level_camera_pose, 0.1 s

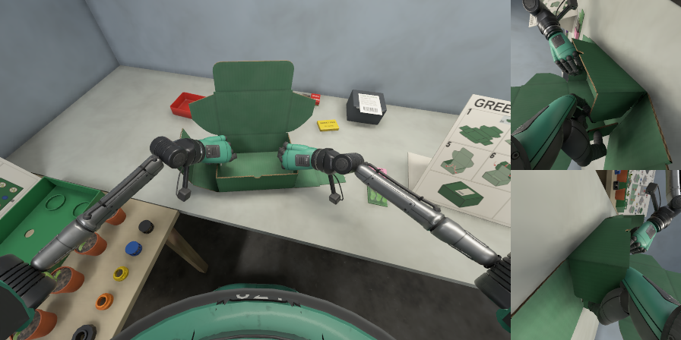R 107 534 432, -8 64 77, -99 1 -10, 0, tips 15 36 122, 20 48 124, 2 48 125, -12 48 121, -28 48 109. L -114 513 420, -14 77 62, -99 -7 -14, 9, tips 18 -28 106, 18 -60 108, 7 -44 65, -10 -41 58, -22 -40 53. Base. Head 1 51. Camera 569, 0 81 58, 100 0 0
R527634358492564577401501490000t500500500i500500500m500500500r500500500l500500500 L471628355486577562401493486009t500500500i500500500m500500500r500500500l500500500 B500500500 E500500

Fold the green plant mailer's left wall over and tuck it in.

R527634358492562578401500490000t504528487i500486493m503491495r500498499l501500499 L471623354486577562401493486028t498513502i498484500m499501506r500501506l501501504
